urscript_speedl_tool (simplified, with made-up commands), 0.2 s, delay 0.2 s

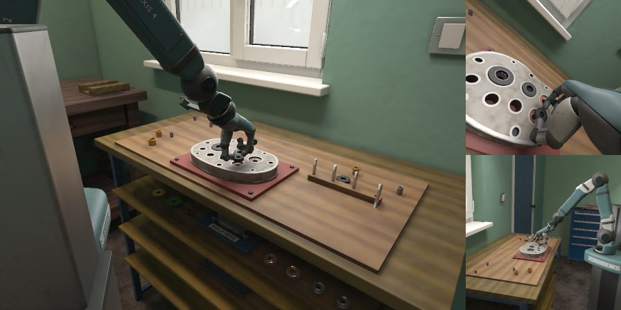R 17 321 685, 0 100 0, 81 0 58, 13, tips 18 27 107, 18 65 109, 6 44 64. Base. Camera 385, 0 41 91, 100 -1 0

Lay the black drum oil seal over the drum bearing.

speedl(in_tool([0.007, 0.001, 0.011, 0.00, 0.00, 0.00]), a=5)
rq_move(255)
set_thumb([0.000, 0.000, 0.000])
set_index([0.000, 0.000, 0.000])
set_middle([0.000, 0.000, 0.000])
set_base([0.000, 0.000, 0.00])
